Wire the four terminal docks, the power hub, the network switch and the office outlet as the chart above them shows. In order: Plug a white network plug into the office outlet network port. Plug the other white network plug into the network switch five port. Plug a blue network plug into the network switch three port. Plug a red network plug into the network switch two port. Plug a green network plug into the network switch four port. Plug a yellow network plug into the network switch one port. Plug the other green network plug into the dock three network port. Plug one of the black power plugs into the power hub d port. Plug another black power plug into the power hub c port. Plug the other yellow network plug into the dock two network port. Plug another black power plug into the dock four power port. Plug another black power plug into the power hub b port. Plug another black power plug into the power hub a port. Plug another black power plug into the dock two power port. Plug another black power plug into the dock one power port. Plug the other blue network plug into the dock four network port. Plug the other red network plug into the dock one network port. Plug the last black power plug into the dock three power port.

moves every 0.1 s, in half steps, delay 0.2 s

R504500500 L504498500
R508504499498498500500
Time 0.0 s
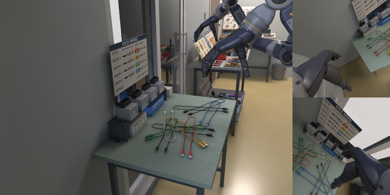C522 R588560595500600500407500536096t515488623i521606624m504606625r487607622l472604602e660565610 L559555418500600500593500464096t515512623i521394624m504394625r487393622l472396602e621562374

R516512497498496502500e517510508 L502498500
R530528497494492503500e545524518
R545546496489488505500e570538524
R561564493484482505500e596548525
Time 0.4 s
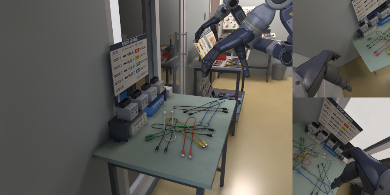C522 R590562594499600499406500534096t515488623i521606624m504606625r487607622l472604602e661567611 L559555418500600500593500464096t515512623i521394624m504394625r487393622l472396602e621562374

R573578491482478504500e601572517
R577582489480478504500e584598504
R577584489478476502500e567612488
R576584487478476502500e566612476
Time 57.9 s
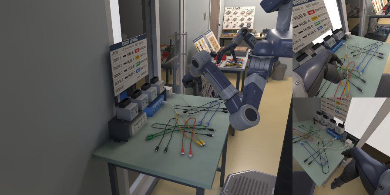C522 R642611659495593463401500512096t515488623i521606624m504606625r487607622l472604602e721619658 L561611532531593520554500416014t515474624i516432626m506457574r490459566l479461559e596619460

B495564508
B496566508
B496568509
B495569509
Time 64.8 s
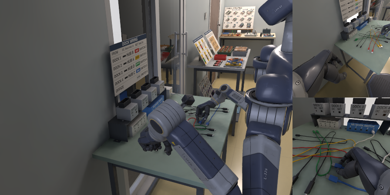C522 R577675566473582450412500548004t516533625i516560626m506544574r490540566l478539560e645650512 L509611405529593524563500423014t515474624i516432626m506457574r490459566l479461559e552619337

Rt502526489i504475488
Rt502528488i504474487m500500497r500500497l501501497
R502500498t501519493i502481492m500500497r500500497l501500497
Rt501515495i500485494m500500497r500500497l500500498
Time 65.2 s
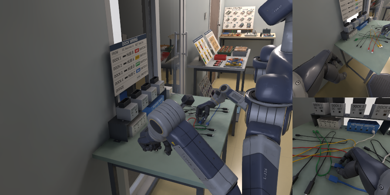C522 R577676566473582450412500548002t516534624i518558625m506544571r490540564l479539557e645650512 L509611405529593524563500423014t515474624i516432626m506457574r490459566l479461559e552619337

Rt501513496i500486495m500500497r500500497l500500498
Rt501515495i501484494m500500497r500500497l500500498
Rt502518493i503481492m500500497l500501498
Rt502521492i504479491m500500497r500501497l500501498
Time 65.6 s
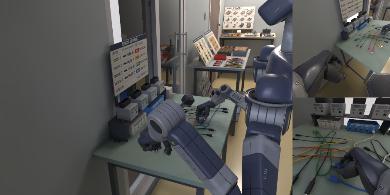C522 R577676566473582450412500548002t516535624i516559625m507544568r490540560l479540554e645651512 L509611405529593524563500423014t515474624i516432626m506457574r490459566l479461559e552619337

R502498500t502519492m500500497l500501498
R500486500500502500500t501511496i502487495
R498470502500504502500t501510497i500488496m500501498r499501499l500501499
R493450509500510502500
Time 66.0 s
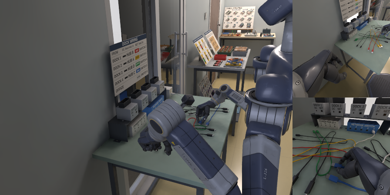C522 R577675566473582450412500548002t516535624i518559625m507544564r490541557l478541552e645650512 L509611405529593524563500423014t515474624i516432626m506457574r490459566l479461559e552619337

R484434519500520500500t502512497i502489496r500502499
R471424534500534500500
R458424544500546500500
R451438548500552500500t502513495i502487495
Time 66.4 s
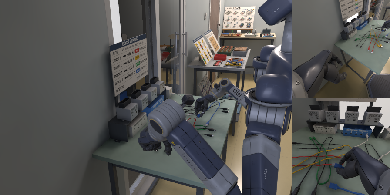C522 R574663569467582454419500558003t516534624i516559625m507545563r490542556l478542551e645650514 L509611405529593524563500423014t515474624i516432626m506457574r490459566l479461559e552619337

R451456550500556500500t502516494i502484494
R451472550500556502500t502519493i503482493e484496517
R449484550502556500500t502521492i503479491
R447494551502556500500t503524491i504477490
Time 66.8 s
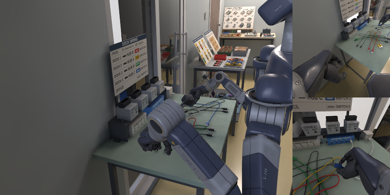C522 R562651581451582470448500585003t516534624i516559625m507545563r490543556l478542551e643648519 L509611405529593524563500423014t515474624i516432626m506457574r490459566l479461559e552619337

R447504549500556500500t503526489i505475488
R447514549500558500500
R447520549502558500500
R447534549502556498500i505474488
